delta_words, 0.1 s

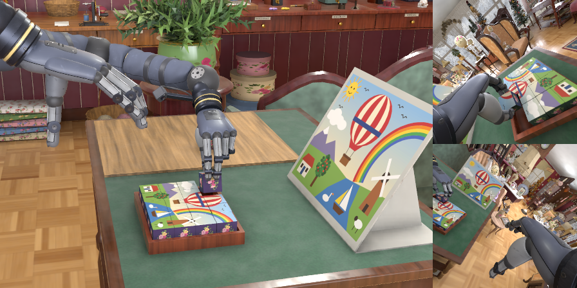R -159 265 773, 20 98 5, 95 -21 24, 96, tips 15 -12 123, 21 106 124, 4 106 125, -13 107 122, -28 104 102. L -6 495 1164, 5 95 -29, -22 30 93, 36, tips 15 -20 124, 23 -70 126, 6 -70 125, -10 -43 56, -22 -42 51. Camera 578, 1 35 94, 100 -2 0

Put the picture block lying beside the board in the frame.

R right 0 L left 3 down 11 near 1 tipaway 0 close 15t501490498i499506499m500504499r500500500l501500500
